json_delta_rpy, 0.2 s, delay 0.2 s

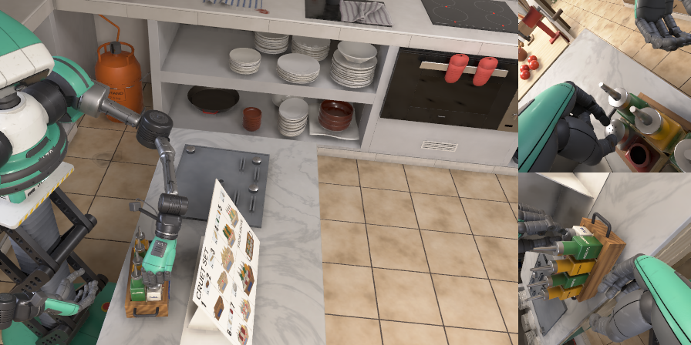R 323 -195 139, -2 100 -7, 68 -4 -74, 30, tips 15 24 125, 21 70 125, 4 69 125, -12 70 122, -28 72 109. L 482 -120 128, 0 1 -100, -5 100 1, 4, tips 15 -33 123, 16 -62 124, 6 -44 67, -10 -41 60, -21 -40 54. Base. Camera 917 -818 1232, -19 73 -66, 94 32 9

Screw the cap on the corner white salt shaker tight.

{"right": {"grip": 0.32}, "left": {"position": {"x": 1.1, "y": -0.3, "z": 0.1}, "rotation": {"roll": -0.2, "pitch": -0.3, "yaw": 12.0}, "grip": 0.15, "middle": {"middle_x": 0.0, "middle_y": -1.0, "middle_z": -1.9}, "little": {"little_x": 0.5, "little_y": 0.4, "little_z": -1.0}}}
